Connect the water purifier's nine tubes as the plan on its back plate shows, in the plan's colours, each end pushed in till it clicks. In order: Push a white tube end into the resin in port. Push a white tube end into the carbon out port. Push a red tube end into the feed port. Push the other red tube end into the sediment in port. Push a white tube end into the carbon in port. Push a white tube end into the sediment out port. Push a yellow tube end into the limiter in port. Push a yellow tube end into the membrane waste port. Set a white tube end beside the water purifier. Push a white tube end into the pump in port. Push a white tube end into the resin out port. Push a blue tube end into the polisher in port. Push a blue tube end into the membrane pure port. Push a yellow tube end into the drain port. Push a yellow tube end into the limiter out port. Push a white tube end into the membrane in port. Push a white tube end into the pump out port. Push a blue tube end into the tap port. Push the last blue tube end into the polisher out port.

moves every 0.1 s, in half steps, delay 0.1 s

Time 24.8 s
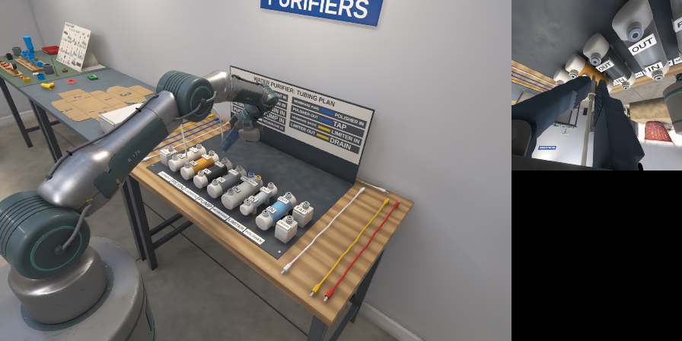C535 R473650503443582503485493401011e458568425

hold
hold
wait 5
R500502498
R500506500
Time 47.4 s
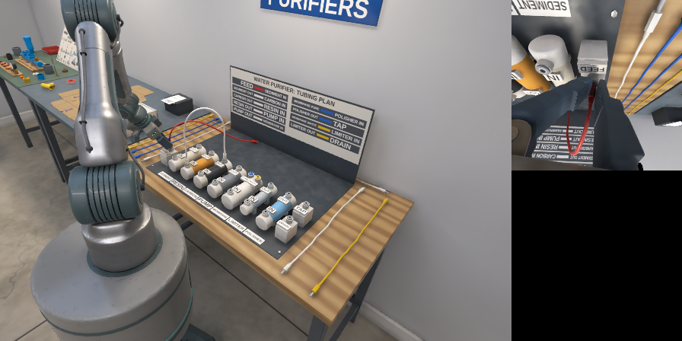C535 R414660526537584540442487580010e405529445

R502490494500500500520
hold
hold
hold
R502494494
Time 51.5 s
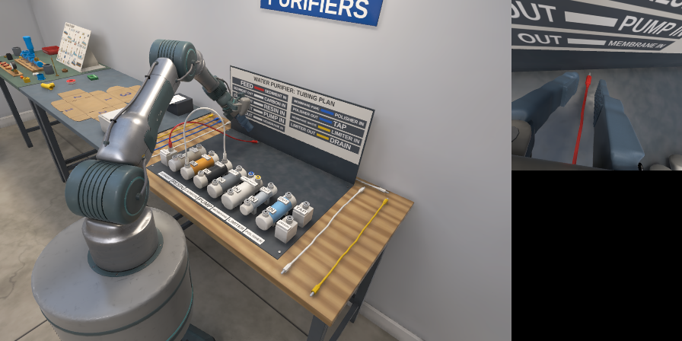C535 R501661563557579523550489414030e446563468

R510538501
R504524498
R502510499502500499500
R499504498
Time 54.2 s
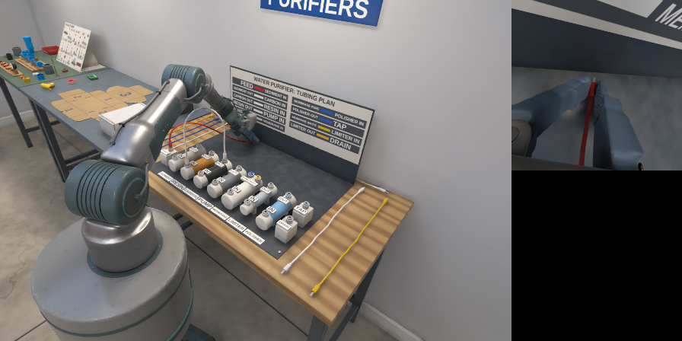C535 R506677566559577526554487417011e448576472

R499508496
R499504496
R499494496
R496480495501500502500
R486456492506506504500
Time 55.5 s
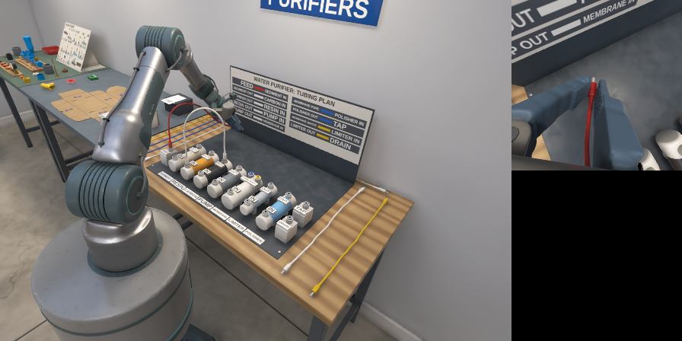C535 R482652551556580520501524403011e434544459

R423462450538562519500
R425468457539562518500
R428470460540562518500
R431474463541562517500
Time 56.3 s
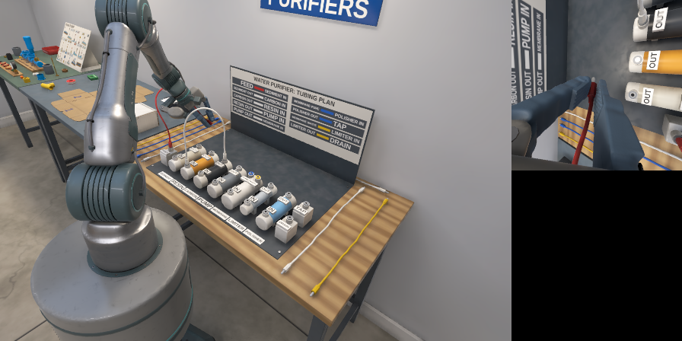C535 R453640535553582520425557466011e421527445

R441480451542562520500
R442484449542562521500
R443488447541560522500
R444492446540560524500
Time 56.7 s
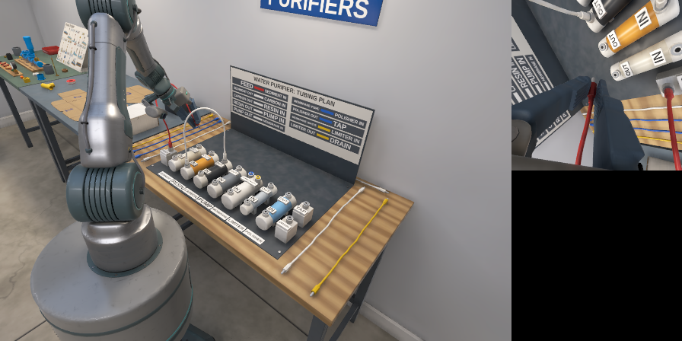C535 R441637525550584523414547518011e416521436

R445498448540560526500
R447508447541560527500
R449516448539558529500
R456530453533550524500
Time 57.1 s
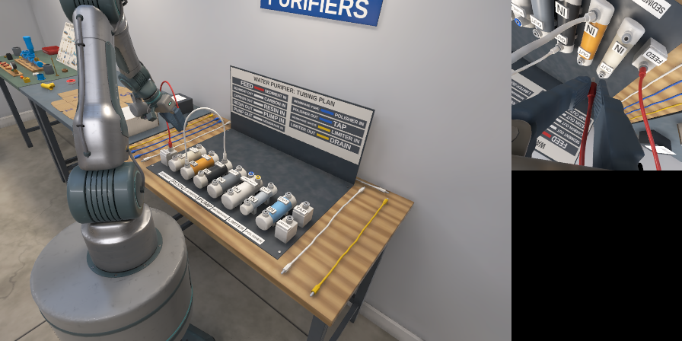C535 R428638513544585528428515567011e413516429

R466538463525540520500
R479546476517526514500
R488544486508514509500
R494536491
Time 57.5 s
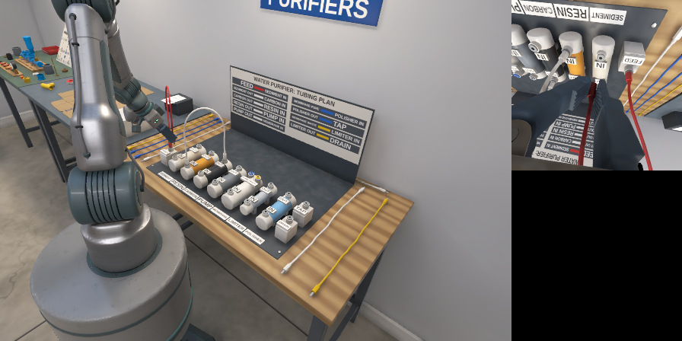C535 R423646508541586530442499582011e411517431

R497524493
R498510496
R499502497
hold
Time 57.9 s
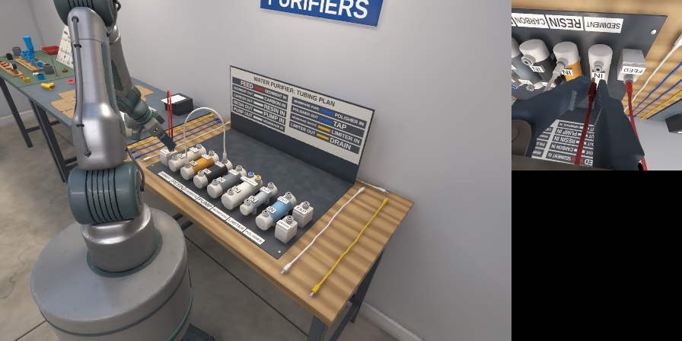C535 R423651508541586530443498582011e410519433

hold
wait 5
R498502499503500502500
R498506499505500503500
R499512502508500506500
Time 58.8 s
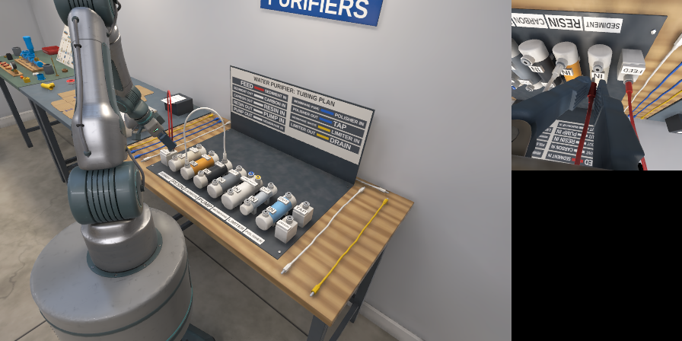C535 R422651508540586531443497582011e410519433

R499516502510500507500
R499520502508500506500
R498520499
R500522497
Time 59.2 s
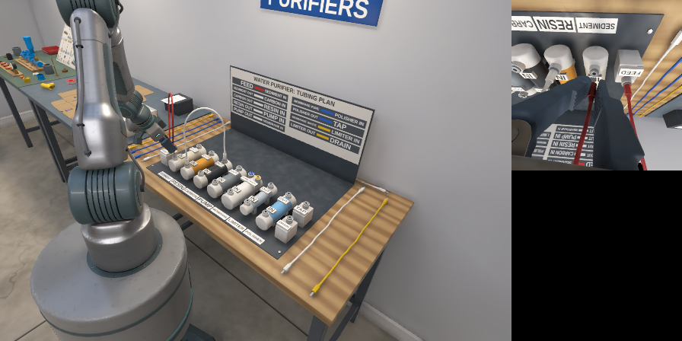C535 R422655509537586536443490582011e410521435

R500522497
R500522497
R500526497
R500534497
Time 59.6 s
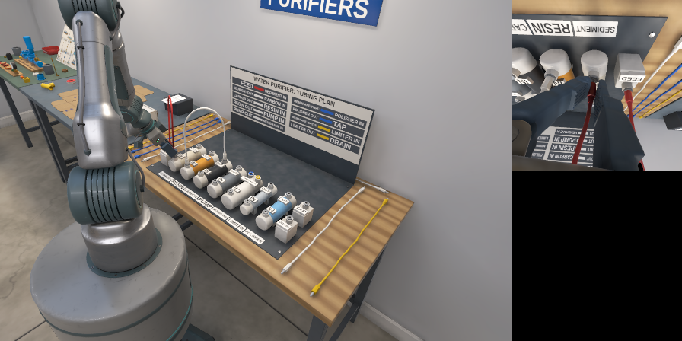C535 R422659509537585536443490582012e409523438

R500538497
R500538497
R500532497
R500516497
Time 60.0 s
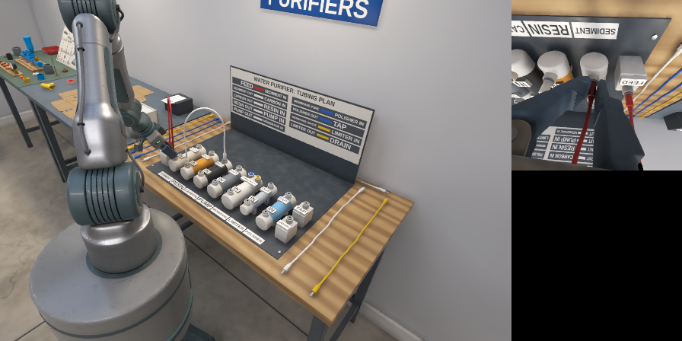C535 R422661509539585537443490582011e409524439

R500504497
R500496497
R500490497
hold
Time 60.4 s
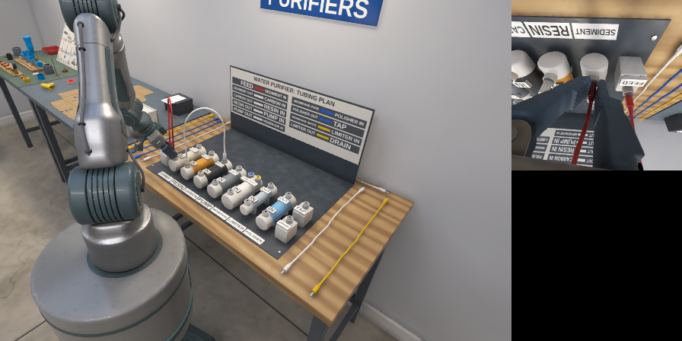C535 R422661509537586535443491582011e410523438

hold
hold
R500490497501500498518
hold
hold
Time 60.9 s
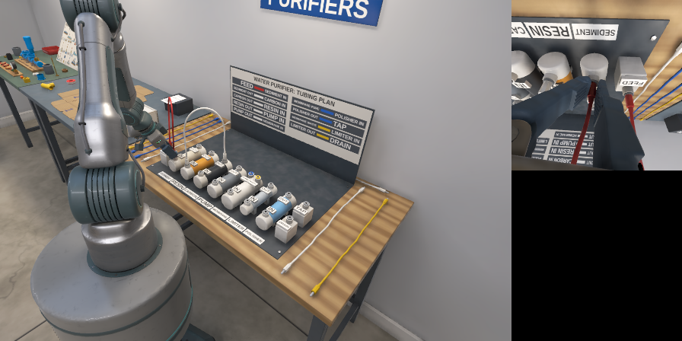C535 R422661509537586535443490582013e410523438

hold
R500498497
hold
R497496498
R488488496
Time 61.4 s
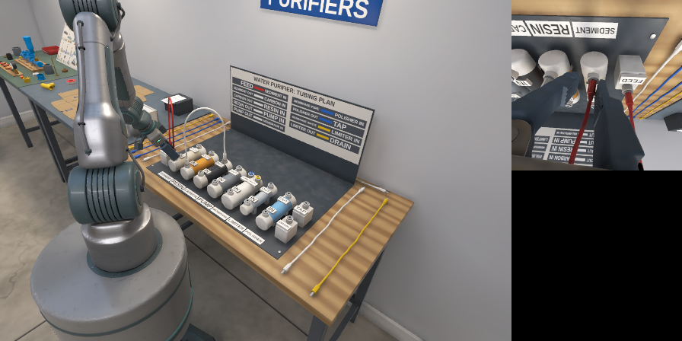C535 R422659509537586536443490582030e410522438

R479480492
R470470486
R469462478498500499500
R485452452491498496500
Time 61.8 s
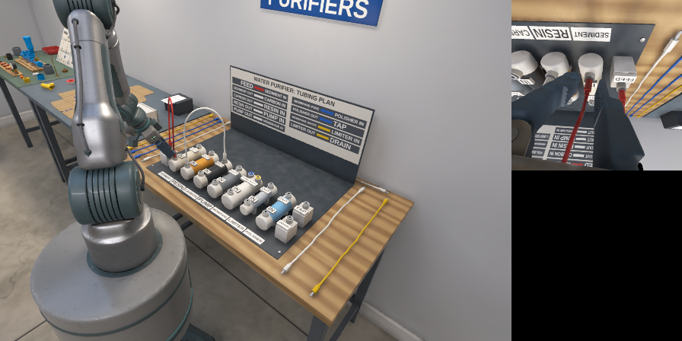C535 R417654507537586535443491582030e408519433

R509448425480496490500
R545454402468496487500
R576466390458498487500
R597478388453500491500
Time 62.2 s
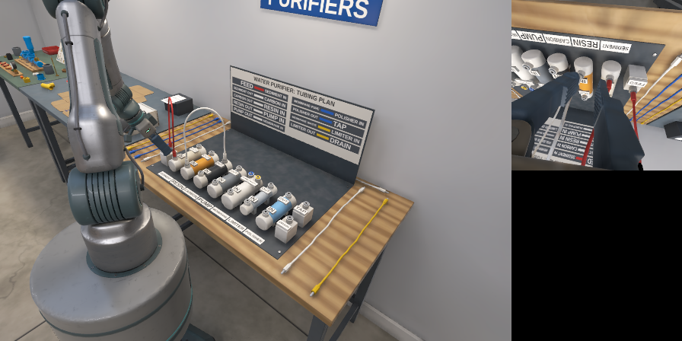C535 R424645489543588519441511580030e412512422

R604484392451502493500
R604490399452502497500
R605492403452504500500
R604492406454506507500
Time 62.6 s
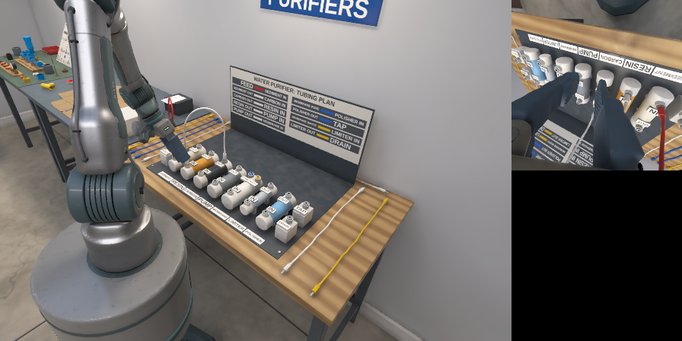C535 R448643466544589486442540571030e421510418

R604492409455508511500
R602492411456510516500
R599494409458510520500
R596494407460510525500
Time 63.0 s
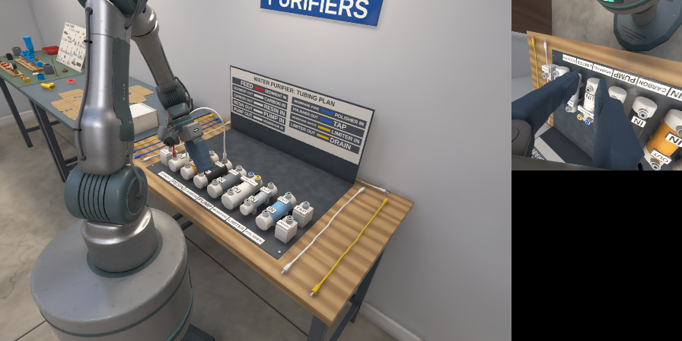C535 R466642451533586461440551562030e433511420

R591494407464512530500
R587496408467512534500
R584496408471512539500
R581500410475512543500
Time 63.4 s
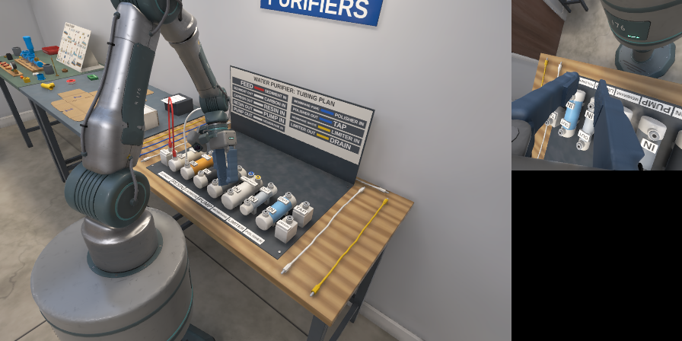C535 R484642433508580440432548555030e450514421

R580502411480512546500
R582506416485512550500
R583510419491512553500
R586520423496510553500
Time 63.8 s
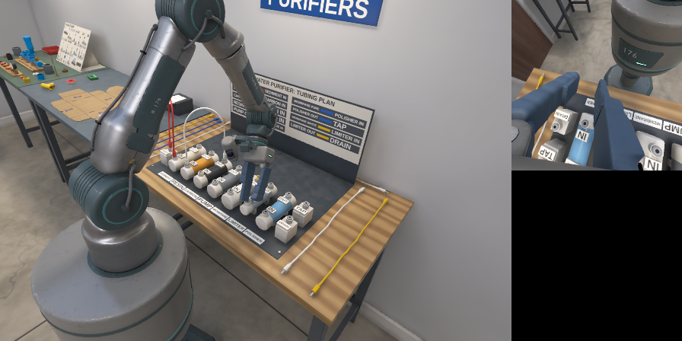C535 R501643416476570433423528557030e472523419

R587528427500508551500
R584540429505508550500
R579550429508508548500
R564562431512506540500
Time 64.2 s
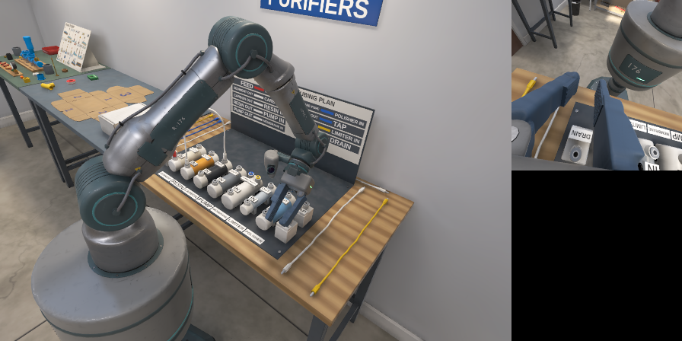C535 R518651402448558438422497563030e497541413

R548568442512506532500
R526566457507504521500
R511560472504502510500
R501546484
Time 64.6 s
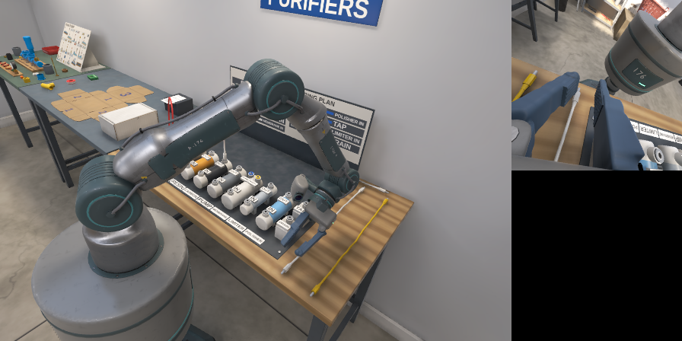C535 R525664393435552444427479565030e510557408

R497530492500498500500
R496516496
hold
R498500500
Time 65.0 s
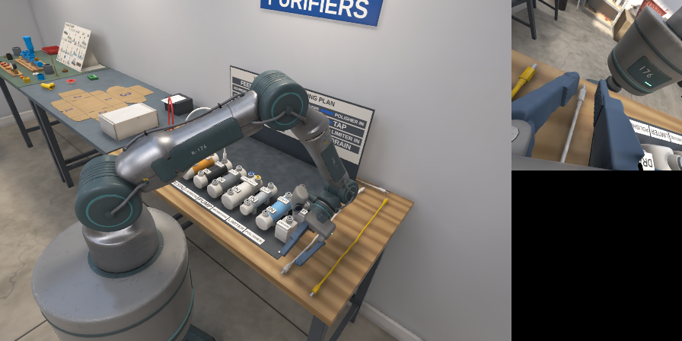C535 R525669391436552443426479564030e512560408

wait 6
R496498500
R494498503
hold
hold
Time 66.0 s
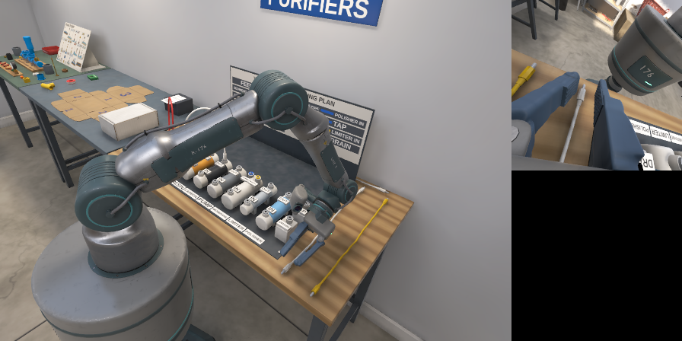C535 R525669392436552443426479564030e511560408

hold
R498500498
R500504496500500500494
R499512494
R499520492500500500492
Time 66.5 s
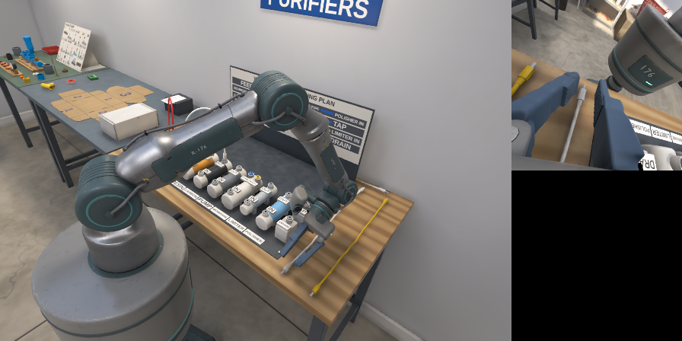C535 R525671391436551443426479564025e512561408

R499526492
R499526494
R498524498500498498500
R498520500
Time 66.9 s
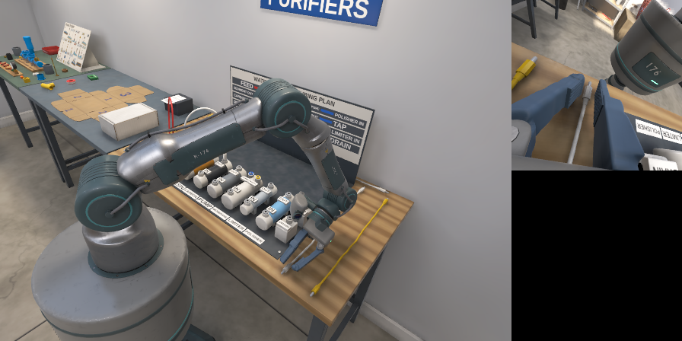C535 R525676390436551443426479564022e514565408

R498512502
R498506500
R498506500502500500479
hold
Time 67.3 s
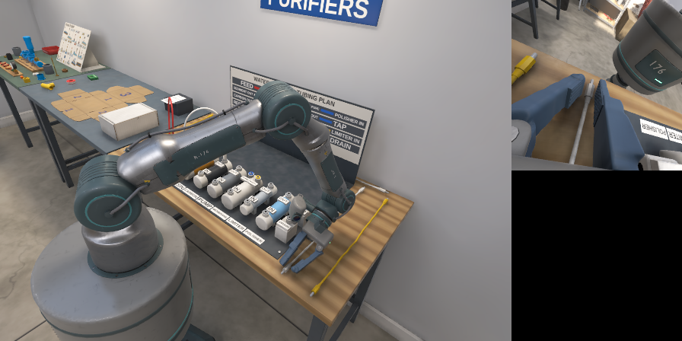C535 R525677390437552442426480564021e514566409

hold
hold
hold
hold
